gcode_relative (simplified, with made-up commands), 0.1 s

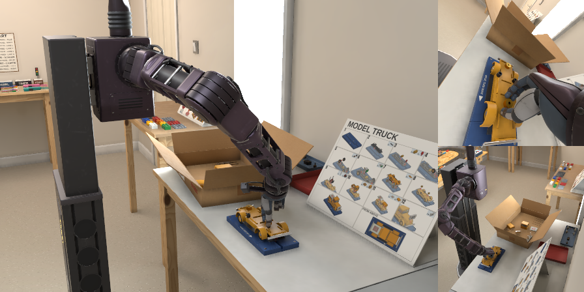R 333 -338 57, 0 0 -100, 43 90 1, 21, tips 13 23 104, 20 55 105, 5 58 105, -9 35 47, -19 35 43. Base. Camera -217 -1262 575, 39 88 -28, 91 -41 -1

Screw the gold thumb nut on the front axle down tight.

G91 G1 X0.3 Y-0.2 Z1.1 A0.1 B-0.1 C8.6 S26.4
M100 (thumb) -0.1 1.2 0.3
M100 (middle) 0.0 -1.4 0.3
M100 (little) 0.0 -0.2 1.1
